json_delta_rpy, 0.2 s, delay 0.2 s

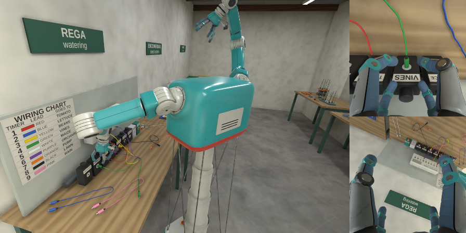R 287 -182 875, 57 28 -77, -26 95 15, 126, tips 0 -73 123, 72 0 123, 0 72 123, -72 0 123. L 407 467 125, 15 11 -98, -98 12 -14, 56, tips 0 31 123, 32 0 123, 0 -38 124, -37 0 123. Base. Camera -561 677 777, 73 -58 -36, -60 -80 5

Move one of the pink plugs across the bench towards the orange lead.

{"left": {"position": {"x": -44.9, "y": 4.1, "z": 13.9}, "rotation": {"roll": -0.1, "pitch": 0.1, "yaw": 3.4}, "grip": 0.39, "middle": {"middle_x": 0.0, "middle_y": 1.1, "middle_z": -0.4}}}
